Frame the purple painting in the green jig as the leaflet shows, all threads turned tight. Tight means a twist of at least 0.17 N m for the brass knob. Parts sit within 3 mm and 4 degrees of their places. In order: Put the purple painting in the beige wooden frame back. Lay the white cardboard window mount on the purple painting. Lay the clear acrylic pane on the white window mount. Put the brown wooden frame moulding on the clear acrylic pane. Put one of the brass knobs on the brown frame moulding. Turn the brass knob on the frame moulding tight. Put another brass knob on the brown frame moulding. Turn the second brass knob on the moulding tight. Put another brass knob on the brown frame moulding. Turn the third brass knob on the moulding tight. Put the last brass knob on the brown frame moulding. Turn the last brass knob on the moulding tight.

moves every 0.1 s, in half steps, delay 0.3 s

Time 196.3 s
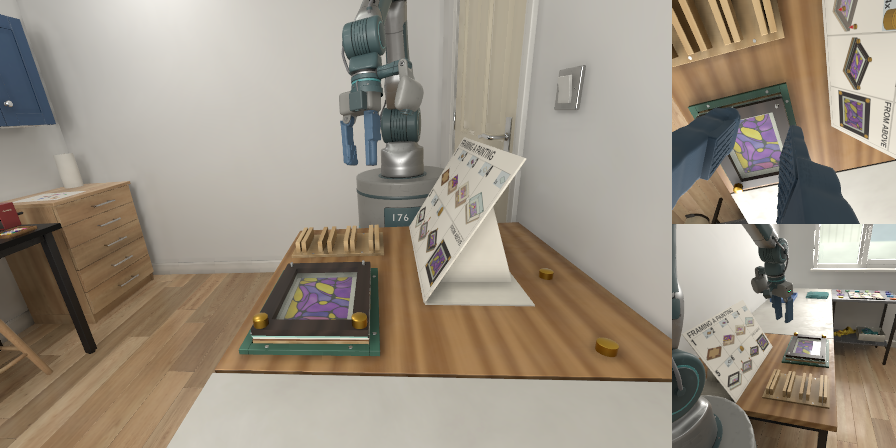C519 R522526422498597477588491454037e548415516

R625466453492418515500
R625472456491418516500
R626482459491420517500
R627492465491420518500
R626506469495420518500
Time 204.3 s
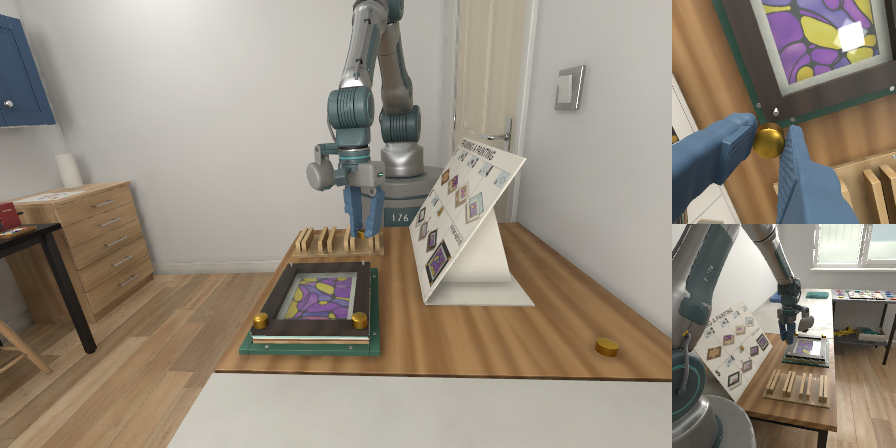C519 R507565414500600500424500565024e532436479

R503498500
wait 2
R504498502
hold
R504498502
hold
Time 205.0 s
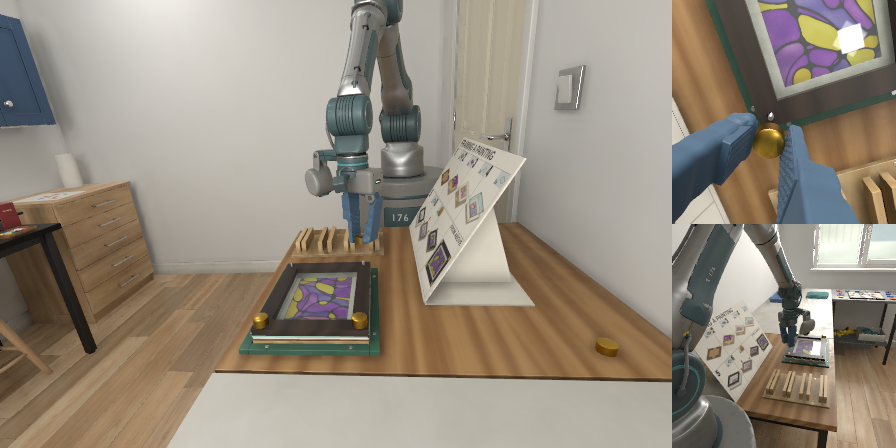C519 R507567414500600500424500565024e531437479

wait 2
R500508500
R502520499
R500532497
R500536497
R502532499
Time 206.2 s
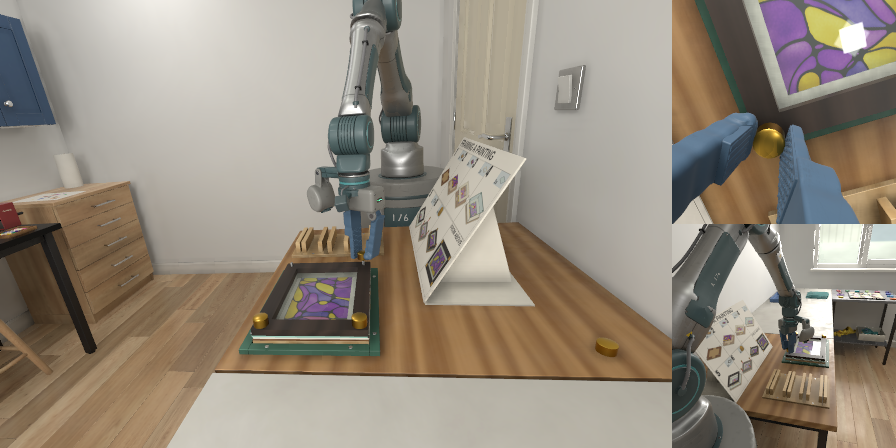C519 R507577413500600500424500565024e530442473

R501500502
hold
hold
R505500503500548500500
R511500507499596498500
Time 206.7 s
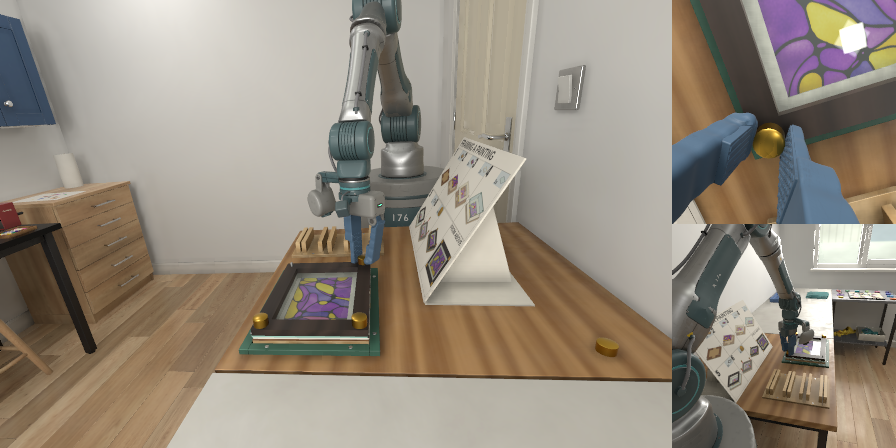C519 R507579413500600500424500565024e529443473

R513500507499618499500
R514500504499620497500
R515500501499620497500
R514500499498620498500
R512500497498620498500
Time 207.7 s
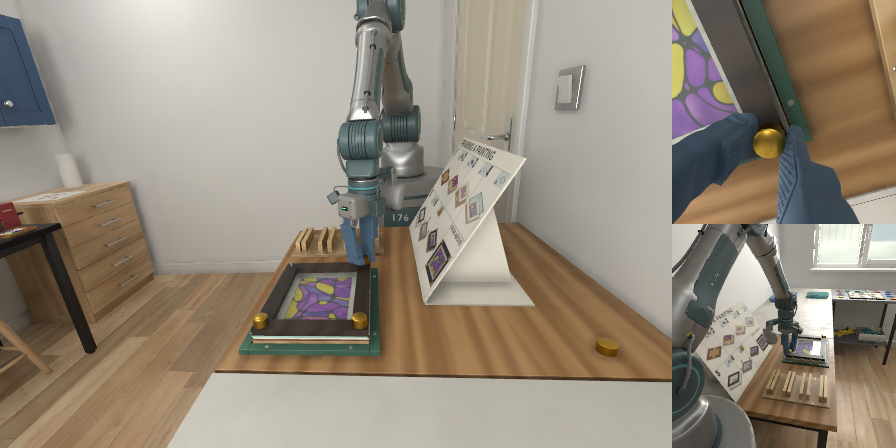C519 R512579412500600500583500556024e532442472

R500500490498620498500
R497500490498620498500
R495502491498620499500
R493502495497620499500
R492502496497620500500
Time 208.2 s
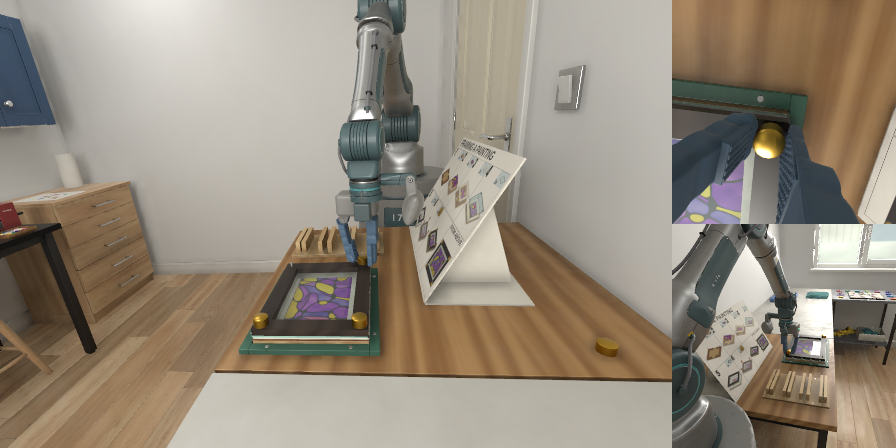C519 R512579409500600501588500453024e532444471

R491502498498620499500
R490502502498620499500
R489502504498620500500
R490502506498620500500
R492502508498620500500
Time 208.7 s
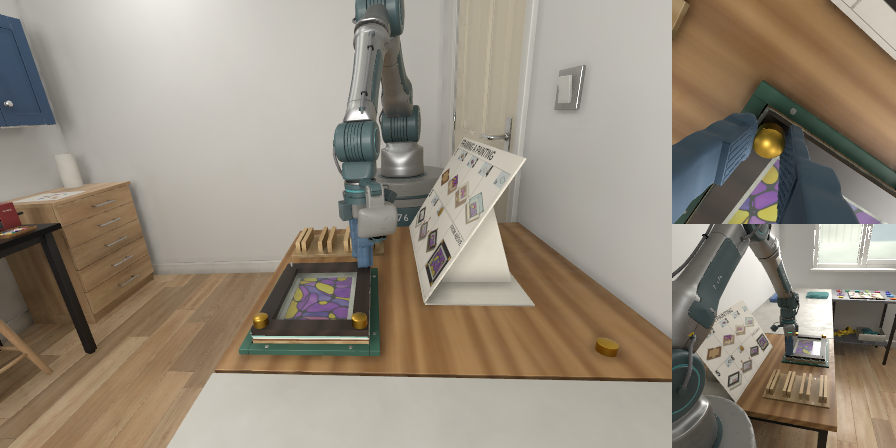C519 R509579408500600500500500400024e530445470

R493502510500620500500
R494502512500620500500
R497502513500620500500
R499502511500604500514
R498500501500522500500
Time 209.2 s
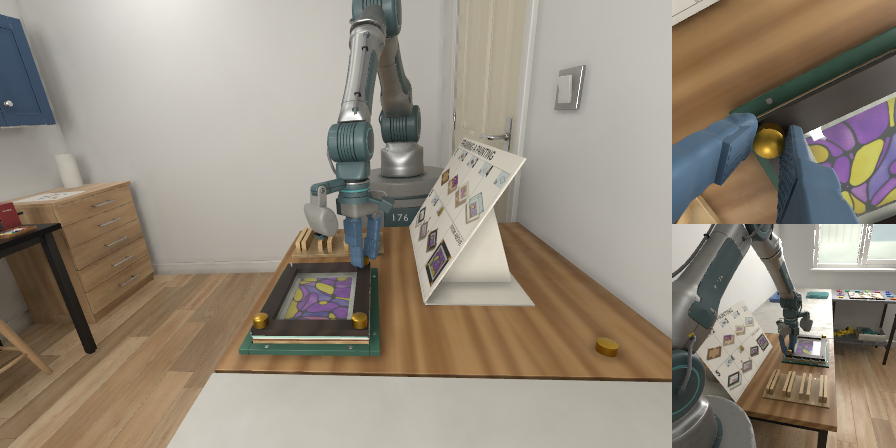C519 R507579410500600500412500453024e529445471

R497500492502434500500
R500498486502388502500
R508496488499378502500
R515496490499376502500
R515496492500378500500
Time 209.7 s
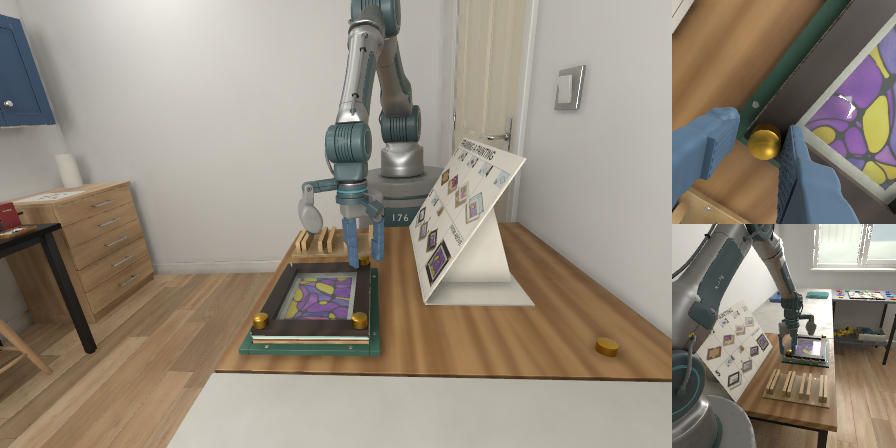C519 R506579409500600501413500452038e529446470

R517496496500378500500
R519496499500378500500
R521496505500378500500
R520498507500378500500
R516498511499380502500
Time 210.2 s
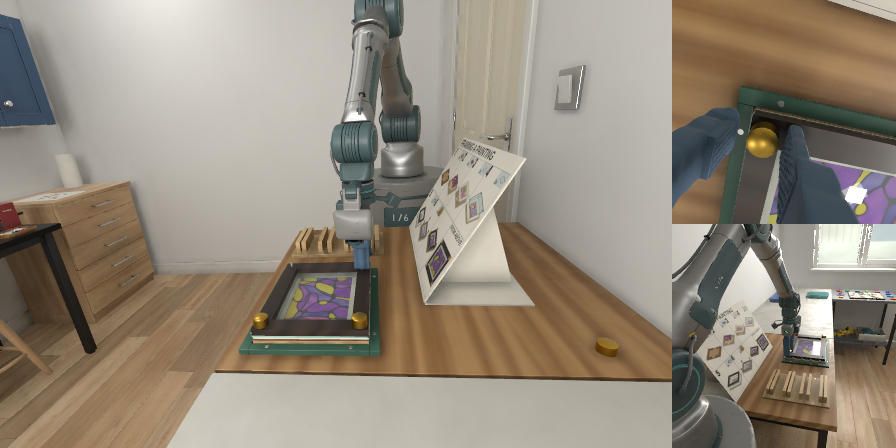C519 R510579407500600500505500400038e531446470

R513498514499380502500
R510498516500378500500
R507498520503378500500
R504498520503378501500
R501496518500378500500
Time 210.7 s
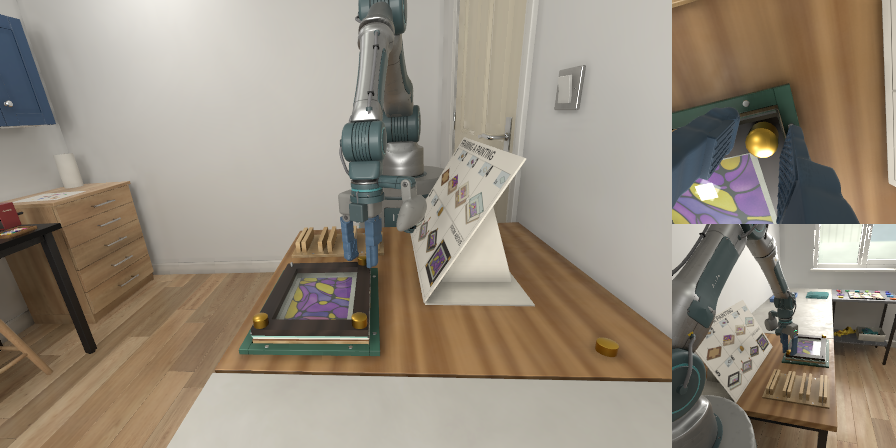C519 R513579409500600499591500460038e533444471

R495498518500378498500
R491498518502378499500
R488498514505378498500
R487498513506378499500
R484498509504380499500
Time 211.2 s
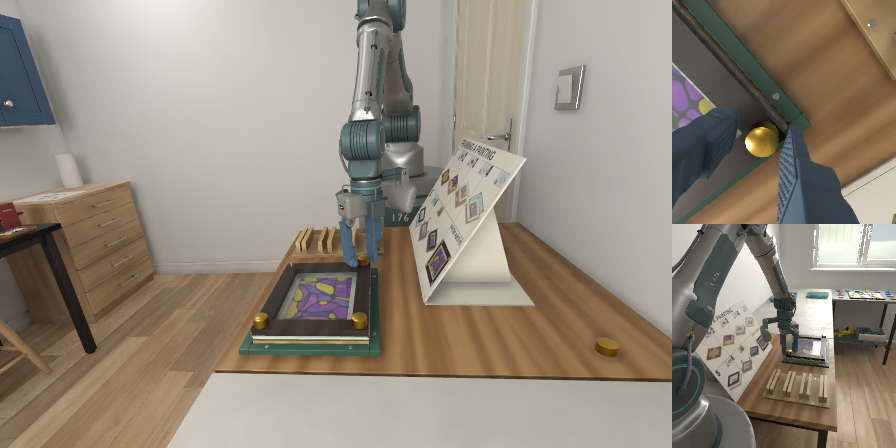C519 R513579414501600501577499564038e532442472

R483498506504380500500
R484498501507378503500
R484498498506378504500
R488498491503378503500
R493498488503386504491
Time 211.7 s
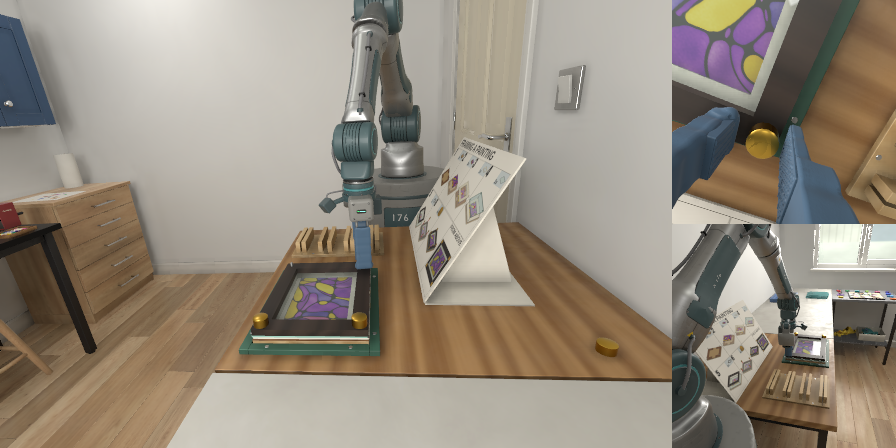C519 R508579415499600506478494597038e530444472

R497498490502428504500
R502498496500472503462
R504498499
hold
R504498502500502500500
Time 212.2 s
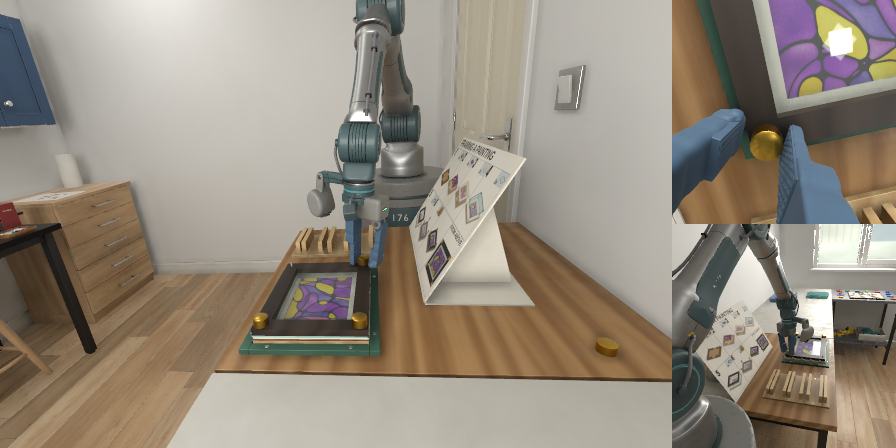C519 R506579413493600505416491554024e531444471

hold
hold
R508496505500548500500
R513496509499596498500
R515496509499618498500
R515496507500620497500
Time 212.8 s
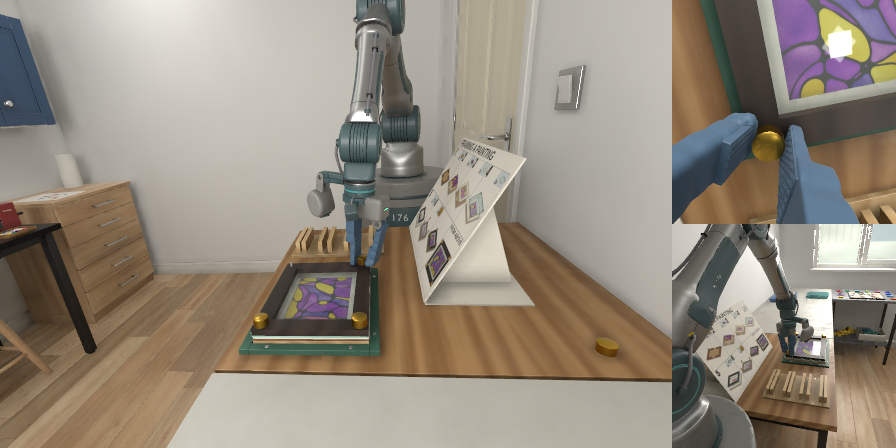C519 R507579413493600506423491563023e531444470

R515496505501620498500
R516496502500618498500
R516496498498618500500
R513496495498618498500
R512496493499618498500
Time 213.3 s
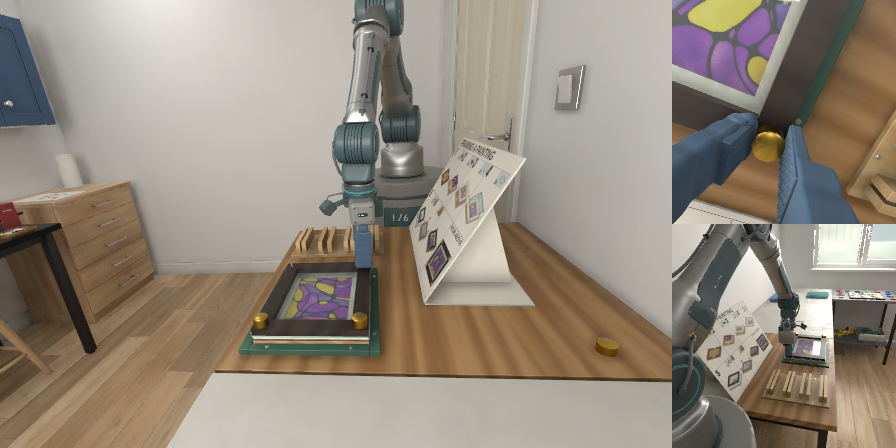C519 R510579414502600509520491598023e530445470

R511496492499618498500
R507496490499618499500
R504496489498618499500
R502496488499618497500
R499496490498618498500
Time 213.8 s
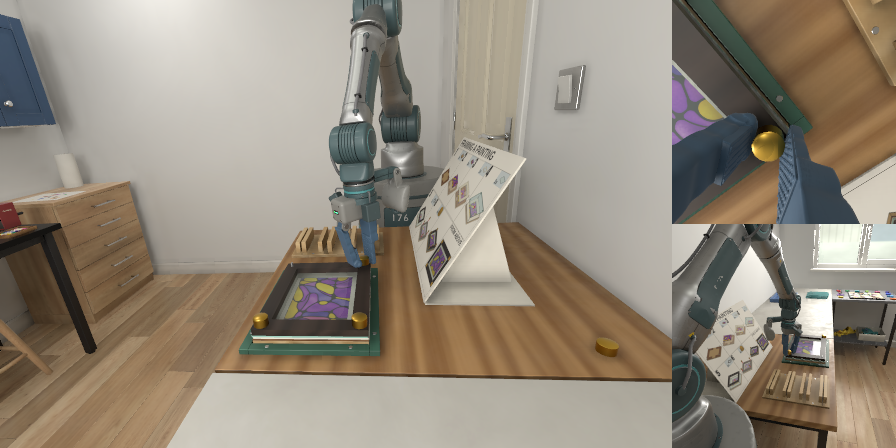C519 R513580412508600503595491529023e529445471

R497496490498618498500
R495496491497620499500
R491496494499620498500
R490496496499618499500
R488496500498618499500
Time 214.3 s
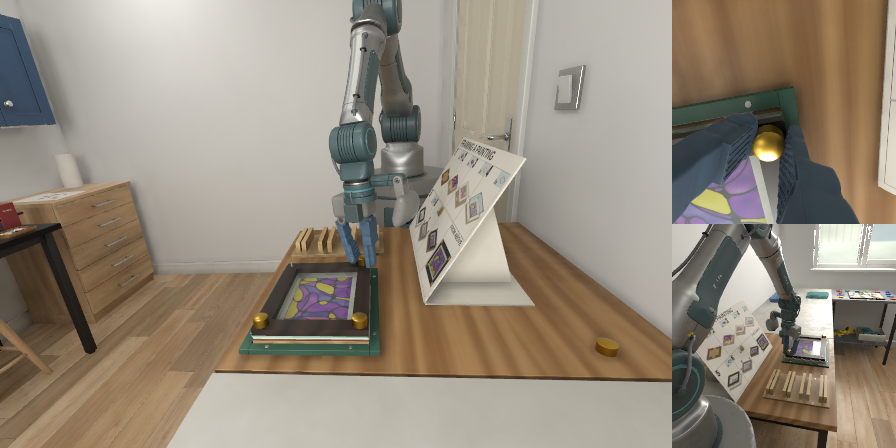C519 R512580409506600494571492430023e530443472

R489496502498618499500
R489496504498618500500
R490496507498618500500
R490496509498620501500
R492496511498620501500
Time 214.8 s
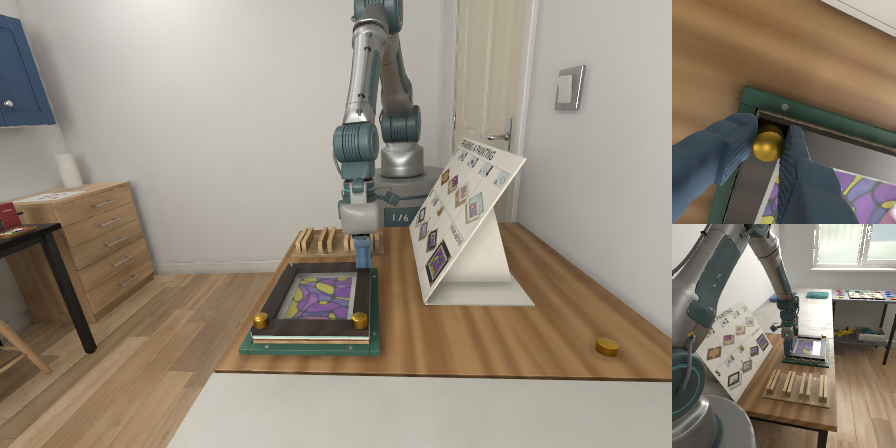C519 R509580408498600492472492404023e531443472

R496496514500618500500
R498496513500602500514
R498494504502522501500
R498492491501436502500
R504494485499388502500
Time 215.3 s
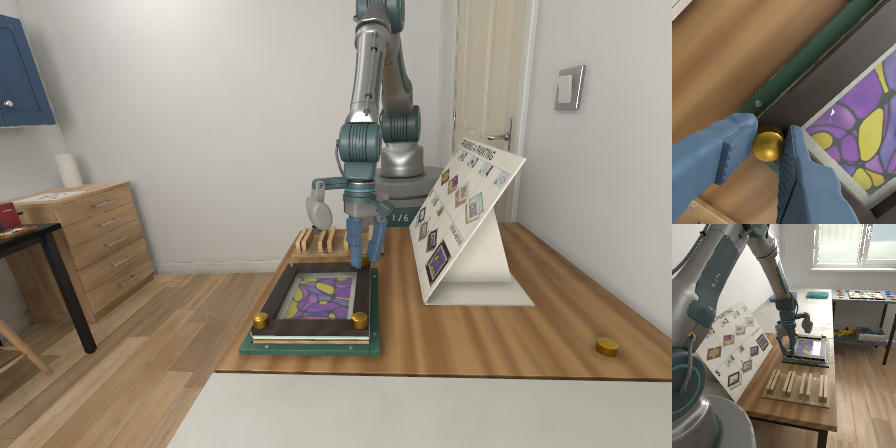C519 R506580410492600497403491476024e532443472

R510498487500380500500
R515498491500380500500
R518498493500380500500
R519496497500378500500
R519498501500380500500
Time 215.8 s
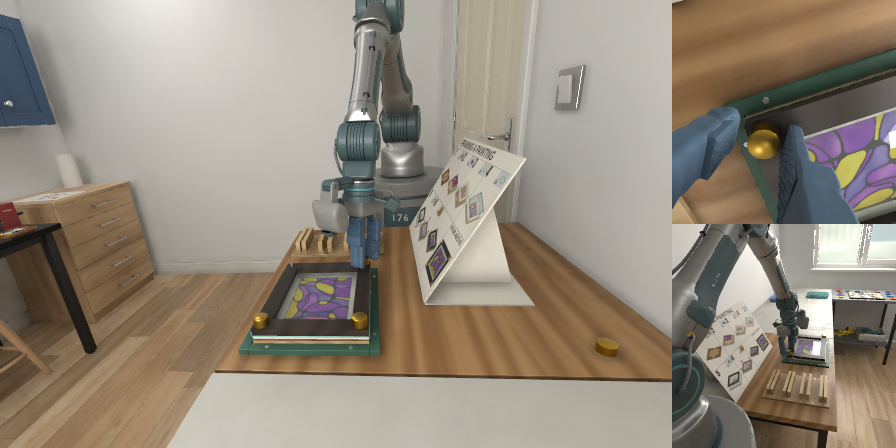C519 R508579407496600493454492412037e531443472

R518498505500380500500
R519498509500380500500
R516496513500380500500
R513496516500380500500
R509498519500380500500
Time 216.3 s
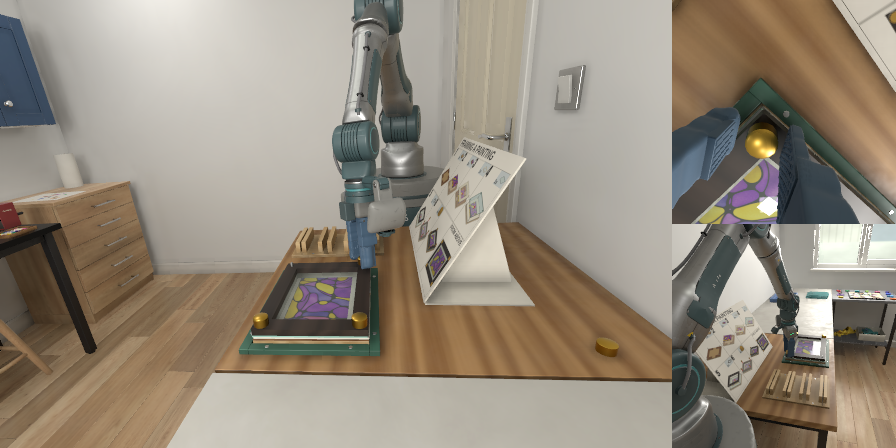C519 R512579407505600493557492418037e530443472

R507498519500380500500
R502498520501380502500
R498498520500380502500
R493498519502380500500
R489498517502380501500
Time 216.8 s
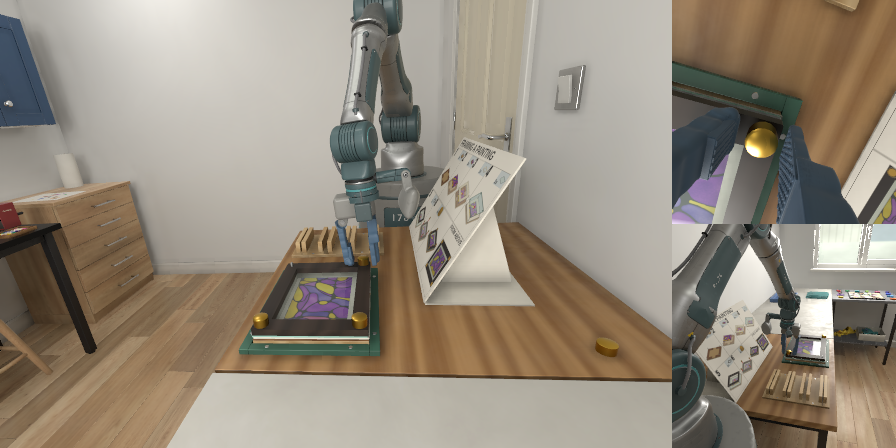C519 R514579411509600501599491513037e530444472

R489498514502380501500
R487498513500380503500
R484498508501382502500
R482498504501382502500
R484498498500380502500
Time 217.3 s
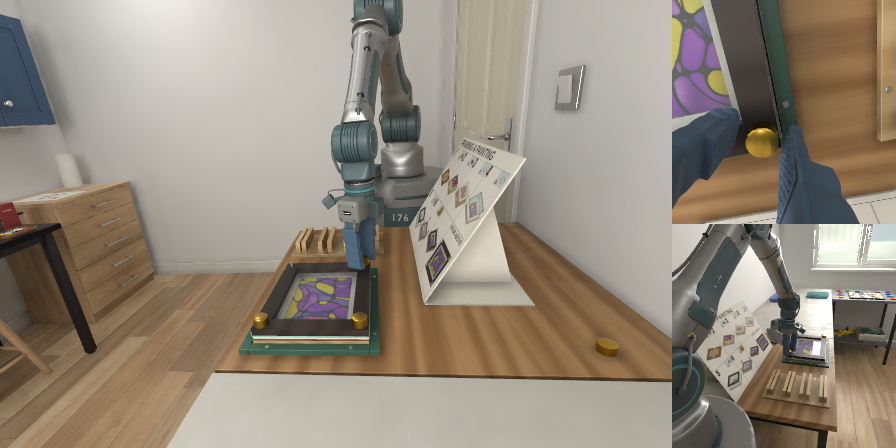C519 R511579415503600508534491594037e530444471

R484498495500380502500
R488498490499380502500
R494498487499388502491
R500496492500430503500
R504498495501474502463
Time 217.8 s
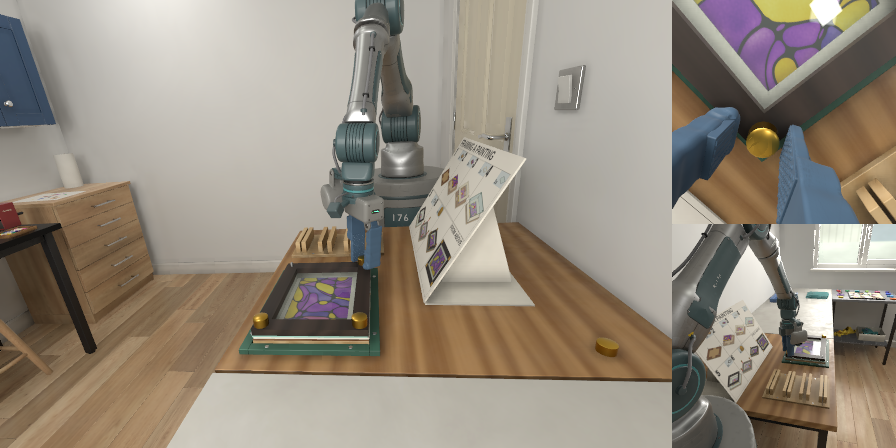C519 R507579414495600507433492574037e531444471

hold
hold
hold
hold
hold
R506498503497550499500
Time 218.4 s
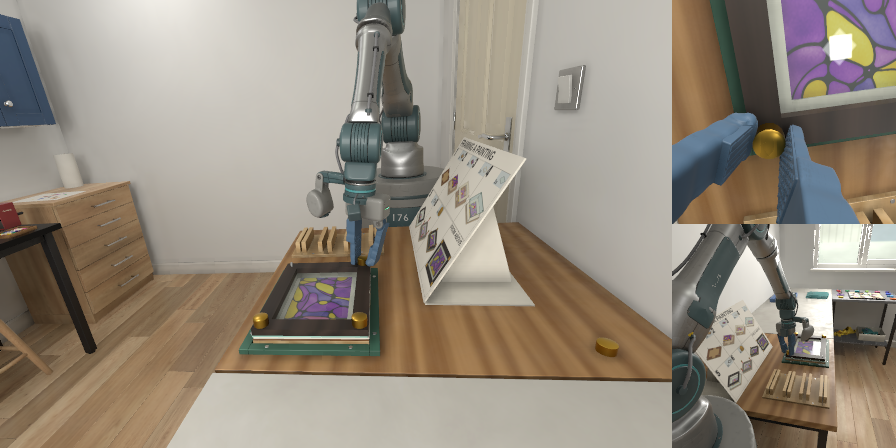C519 R507579413492600505413491549023e532444470

R510498506497598499500
R513498508499620498500
R514498505499622499500
R514498503498622499500
R515498500499622498500
R514498497498622498500
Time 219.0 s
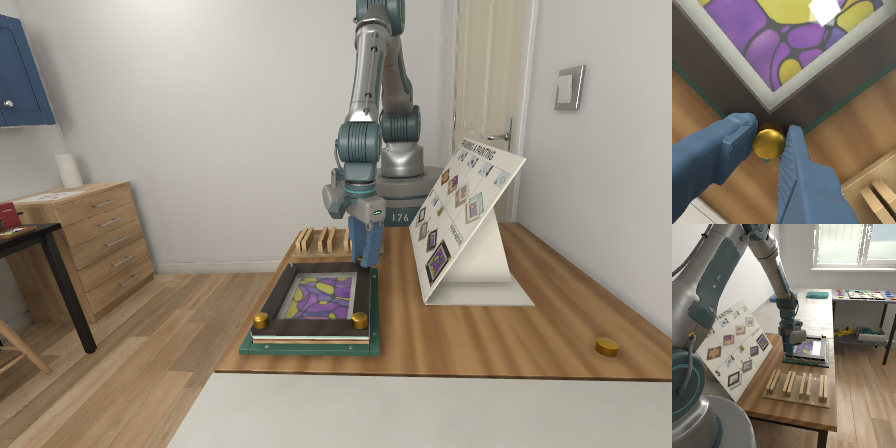C519 R509579414497600509472491595023e531445470

R514498496500620498500
R512498493499620498500
R509498492499620498500
R507498490499620499500
R505498489498620499500
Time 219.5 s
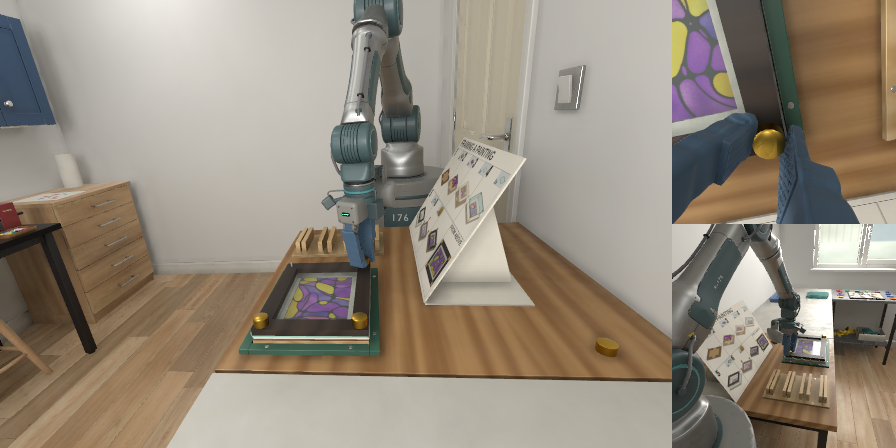C519 R512579413506600506572491569023e530445470

R501498490498620499500
R499498490498620498500
R497498490498620498500
R495498491499620498500
R494498494499618498500
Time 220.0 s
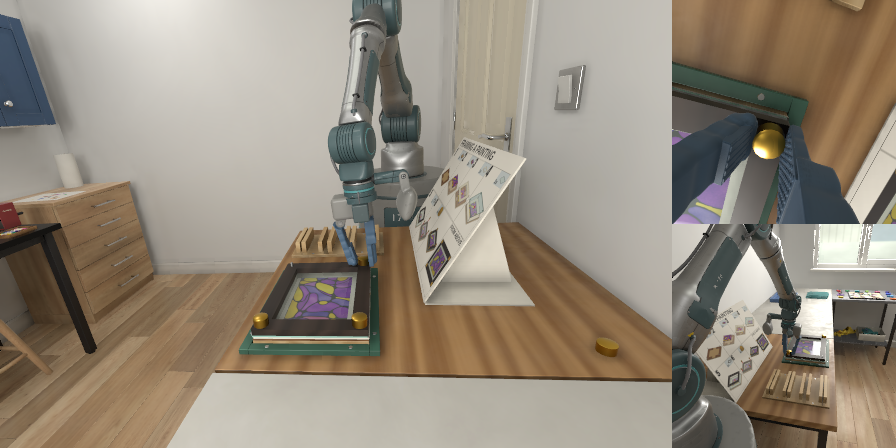C519 R512579410508600497594492468023e529444472

R493498496499618499500
R491498499498620499500
R491498501498620499500
R491498505498620500500
R492498506498620500500
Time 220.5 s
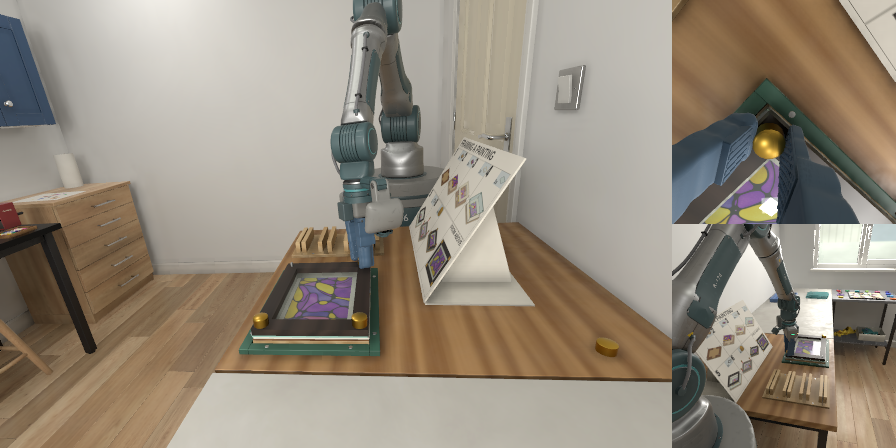C519 R510579408502600492516492402023e530443472

R492498508498620501500
R494498510498620501500
R496498511498620501500
R497498510500604500514
R498496499500524500500
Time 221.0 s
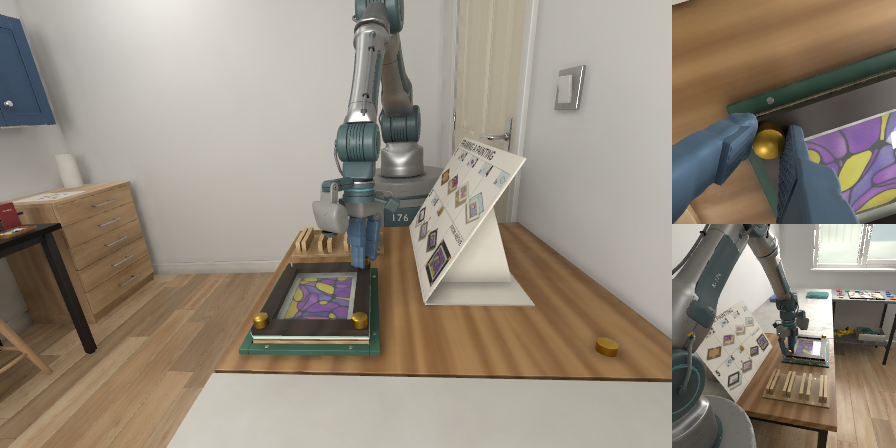C519 R507580409494600495420492440023e531443472

R497494489500436502500
R502494484499388502500
R510496487499378502500
R516496489499378502500
R518496493500380500500
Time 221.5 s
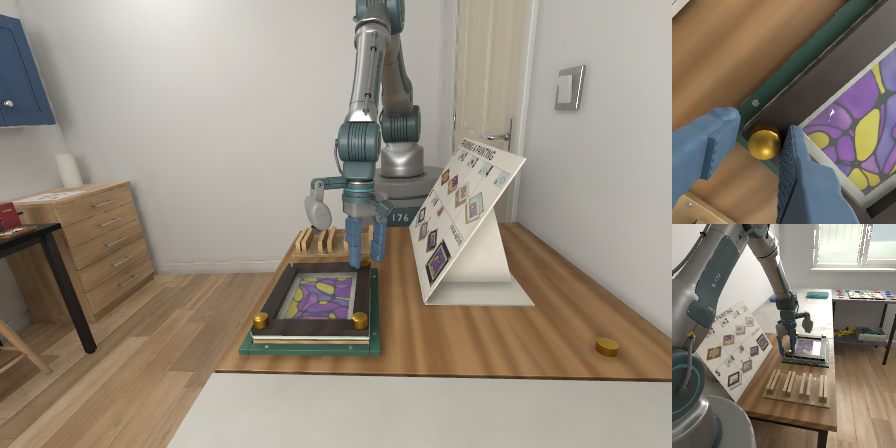C519 R506579408493600495421492440037e531443472

R520496499500380500500
R519498503500380500500
R518498507500380500500
R519498509500380500500
R516498513500380500500
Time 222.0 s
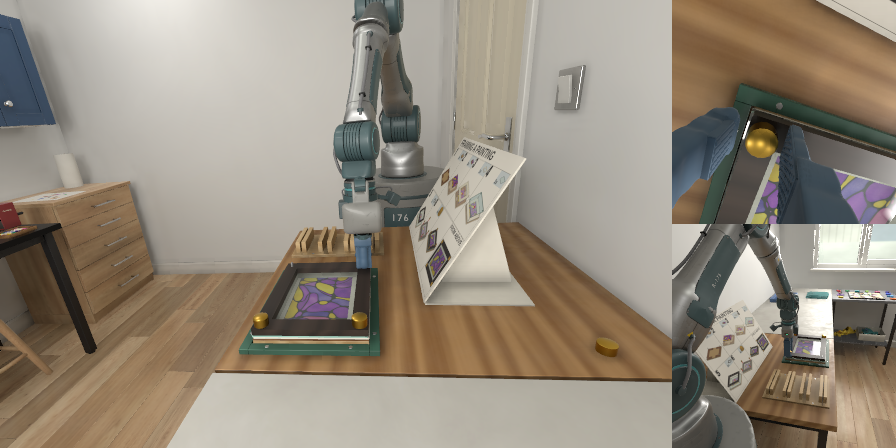C519 R510579407501600492517491402037e530443472

R514498515500380500500
R509498519501380501500
R507498519501380502500
R502498520500380500500
R498498520500380500500
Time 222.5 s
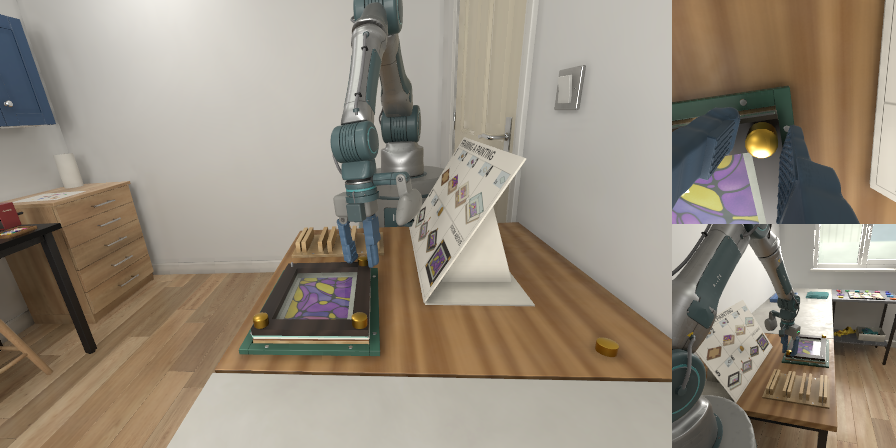C519 R514579410508600497595491470037e530444472

R493498519502380500500
R491496518501380503500
R487498513501380503500
R486498511501382501500
R484498508501382502500
